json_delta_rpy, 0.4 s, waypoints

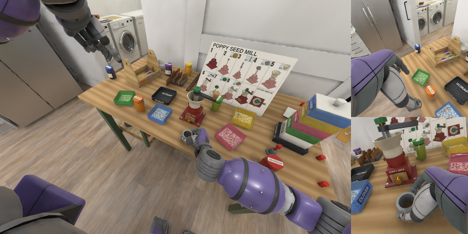R 438 60 27, 31 66 -68, 89 -45 -3, 26, tips 15 18 124, 16 74 125, 6 45 63, -10 42 56. L 428 329 357, 32 -13 -94, -36 -93 0, 44, tips 15 -6 124, 15 -87 125, 6 -44 74, -10 -40 66. Base. Head 18 49. Camera 138 24 501, 62 21 -76, 31 -95 0

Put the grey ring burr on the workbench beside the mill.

{"right": {"position": {"x": 0.1, "y": -0.6, "z": -2.2}, "rotation": {"roll": -0.1, "pitch": 0.2, "yaw": 0.0}, "grip": 0.30, "thumb": {"thumb_x": 0.0, "thumb_y": -1.5, "thumb_z": -0.1}, "index": {"index_x": -0.2, "index_y": 2.2, "index_z": 0.0}, "middle": {"middle_x": 0.0, "middle_y": -0.5, "middle_z": 0.7}, "ring": {"ring_x": 0.1, "ring_y": -0.8, "ring_z": 0.5}}, "left": {"position": {"x": 0.1, "y": 0.0, "z": 0.3}, "thumb": {"thumb_x": 0.0, "thumb_y": 0.6, "thumb_z": 0.3}, "index": {"index_x": 0.0, "index_y": -0.2, "index_z": 0.0}, "middle": {"middle_x": 0.2, "middle_y": 0.4, "middle_z": 0.5}, "ring": {"ring_x": -0.8, "ring_y": 0.0, "ring_z": -0.4}}, "base": {"forward": 0.0, "left": -0.1, "turn_left": 0.0}}
